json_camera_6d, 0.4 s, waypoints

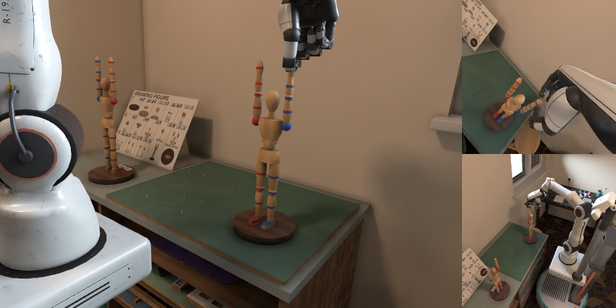R 134 -176 711, -3 96 28, 34 -26 90, 16, tips 24 41 154, 25 92 157, 9 62 102, -14 58 88, -30 56 81. Base. Camera 435, 4 -96 -29
{"arm": {"position": [0.134, -0.176, 0.711], "rotation": [-0.940, -0.120, 0.318, 0.339, -0.258, 0.905], "gripper": 0.016, "thumb": [0.024, 0.041, 0.154], "index": [0.025, 0.092, 0.157], "middle": [0.009, 0.062, 0.102], "ring": [-0.014, 0.058, 0.088], "little": [-0.030, 0.056, 0.081]}, "base": [0.000, 0.000, 0.000]}

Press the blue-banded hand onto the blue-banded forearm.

{"arm": {"position": [0.116, -0.226, 0.682], "rotation": [-0.940, -0.120, 0.319, 0.339, -0.258, 0.905], "gripper": 0.023, "thumb": [0.023, 0.036, 0.154], "index": [0.024, 0.097, 0.157], "middle": [0.009, 0.062, 0.105], "ring": [-0.014, 0.058, 0.092], "little": [-0.030, 0.056, 0.084]}, "base": [0.000, 0.000, 0.000]}
